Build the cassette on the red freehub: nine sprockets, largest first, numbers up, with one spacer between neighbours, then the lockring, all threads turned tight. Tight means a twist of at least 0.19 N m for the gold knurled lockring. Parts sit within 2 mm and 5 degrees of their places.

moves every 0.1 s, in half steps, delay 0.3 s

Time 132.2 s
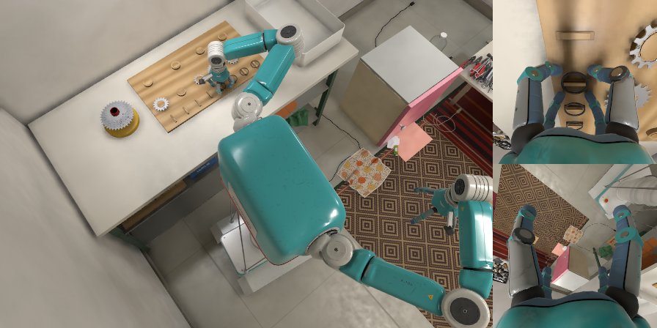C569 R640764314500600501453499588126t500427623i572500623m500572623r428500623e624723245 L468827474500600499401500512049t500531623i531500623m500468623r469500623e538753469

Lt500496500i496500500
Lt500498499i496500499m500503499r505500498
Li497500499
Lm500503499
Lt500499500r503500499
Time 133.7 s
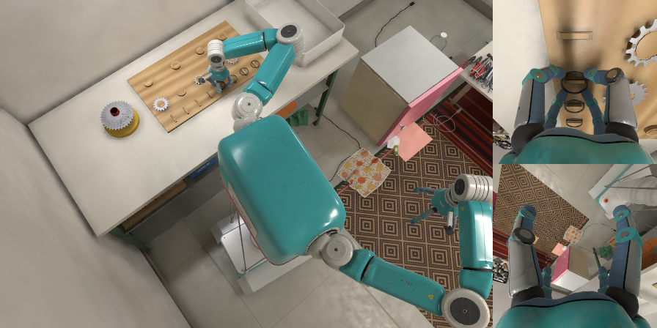C569 R640764314500600501453499588126t500427623i572500623m500572623r428500623e624723245 L468823473499600499401500512039t500526623i527500623m500474623r476500623e538751469

L403476461500484500500
L400486459500482500500
L400486459500478500500
L400482459499476502500
L400480459499474502500
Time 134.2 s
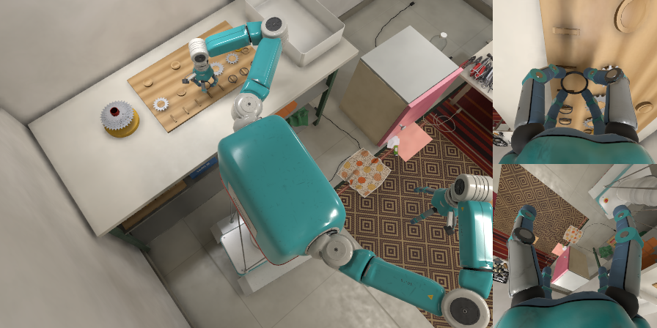C569 R640764314500600501453499588126t500427623i572500623m500572623r428500623e624723245 L448815465500600499400500502039t500526623i527500623m500474623r476500623e518748478

L402478460500472500500
L402478460500472500500m501502500
L402476460500470500500m501502500r502500500
L402476460500470500500m501502500
L403476461500470500500m501502499
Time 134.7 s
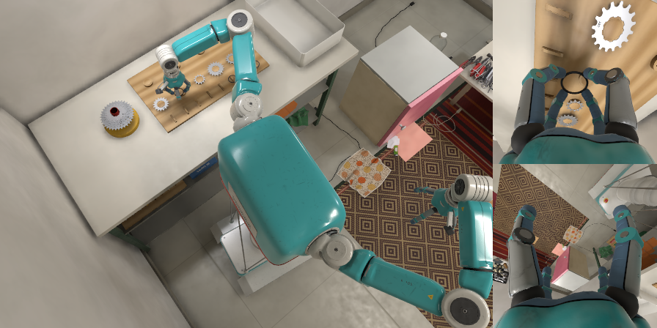C569 R640764314500600501453499588126t500427623i572500623m500572623r428500623e624723245 L420810454500600499403500477039t500526623i527500623m500474623r476500623e488745479

L402478460499470502500i497500499m501502499
L402480460499470502500m501502499r503500499
L402480460500472500500
L400484459500474500500
L400490459500476500500
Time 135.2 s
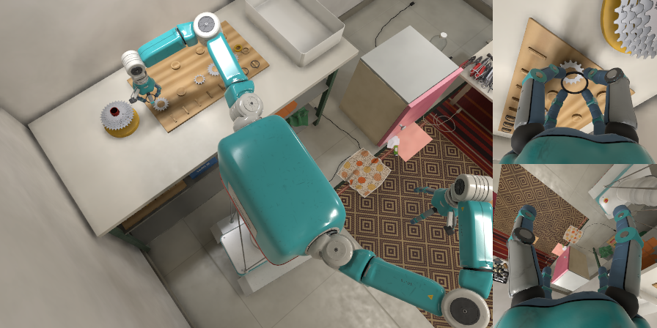C569 R640764314500600501453499588126t500427623i572500623m500572623r428500623e624723245 L393804443500600499414499450039t500526623i526500623m500474623r475500623e460739469

L405496462501476503500
L419500466501478503500
L439502474500482500500
L462506486500488500500
L479506494
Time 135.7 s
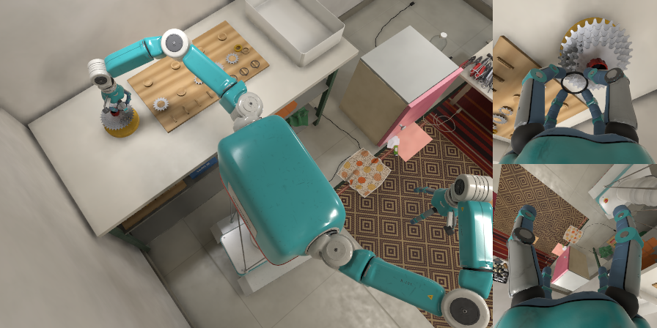C569 R640763314500600501453499588126t500427623i572500623m500572623r428500623e624723245 L367802432501600499428500431039t500526623i526500623m500474623r475500623e437736447

L492504498
L498502499
hold
hold
Lr503501499
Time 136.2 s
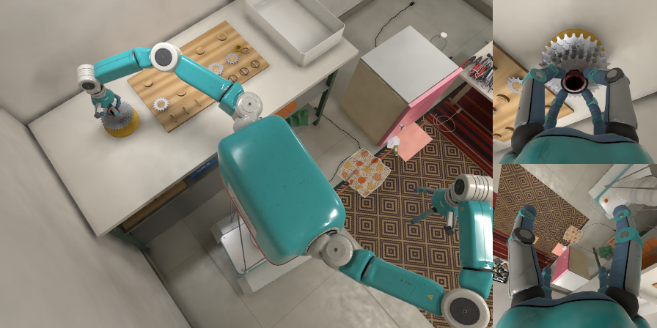C569 R640764314500600501453499588126t500427623i572500623m500572623r428500623e624723245 L362804430501600499431500427039t500526623i526500623m500474623r475500623e432738441

Li497501499r503501499
Li497501499r503501499
Li497501499r503501499
L500498500502498501500t500498499i497501499r503501499
L500500500513498502500i497501499r503501499
L500502500522500504500i497501499r503501499
L501504498527500504500i497501499r503501499
L500504500526500502500i497501499r503501499
L499506502518500500500r503501499
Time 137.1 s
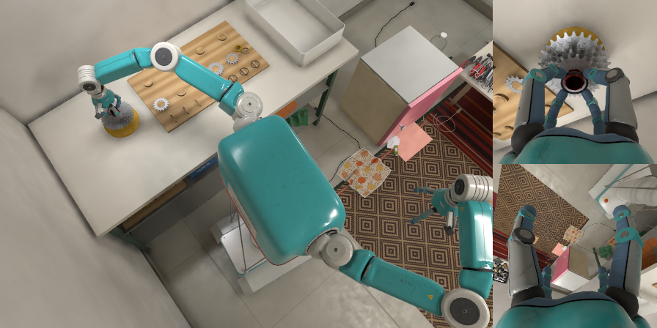C569 R640764314500600501453499588126t500427623i572500623m500572623r428500623e624723245 L362804430499600505432503427038t500526622i526500623m500474623r475500623e432737440

L499506502
L499504506
L500500509
hold
L500498504497500501500
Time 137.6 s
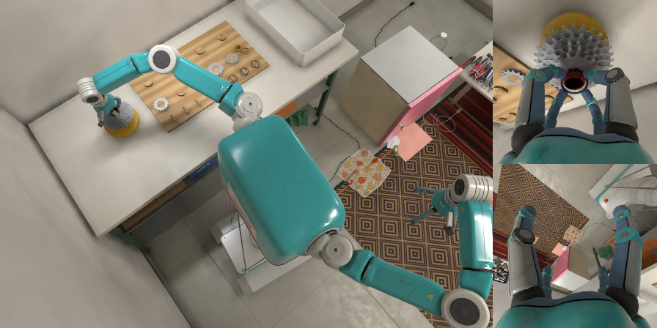C569 R640763314500600501453499588126t500427623i572500623m500572623r428500623e624723245 L362806431498598521432514428038t500526622i526500623m500474623r475500623e431737438

L500500504488500501500
L499500506479500498500
L499500506472500497500
L500502504474500498500
L499500502484500501500
